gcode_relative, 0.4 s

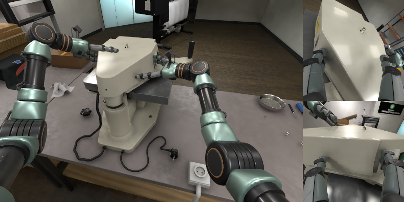R 726 173 375, 33 93 -18, 94 -31 13, 126, tips 0 -75 146, 12 74 147, -12 73 147. L 711 368 421, 70 -49 -52, -27 -85 45, 126, tips 0 75 146, 12 -73 147, -12 -73 147. Camera 137 21 704, 73 17 -66, 22 -97 0

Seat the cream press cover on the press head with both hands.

T1 G91 G1 X2.7 Y-4.1 Z0.0 A0.1 B-0.2 C-1.1 S108.8
T1 M100 (index) 0.0 0.4 -1.1
T2 G91 G1 X-1.5 Y5.6 Z-0.6 A0.4 B0.1 C0.6 S103.5
T2 M100 (index) 0.0 -1.2 0.2
T2 M100 (middle) 0.0 -1.6 0.0
